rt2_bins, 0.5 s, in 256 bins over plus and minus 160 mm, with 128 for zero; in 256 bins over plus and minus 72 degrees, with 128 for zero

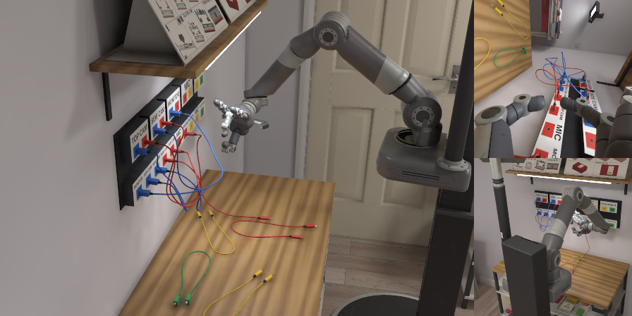R 650 254 1108, 6 97 -23, -7 23 97, 24, tips 0 -25 157, 30 125 157, 0 22 160, -30 132 149. Base. Camera -7 1846 1852, 32 -85 -42, -93 -36 1

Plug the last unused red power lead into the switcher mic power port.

0 20 112 116 99 98 158 214 128 128 128 128 128 128 128 128 128 128 127 130 128 128 128
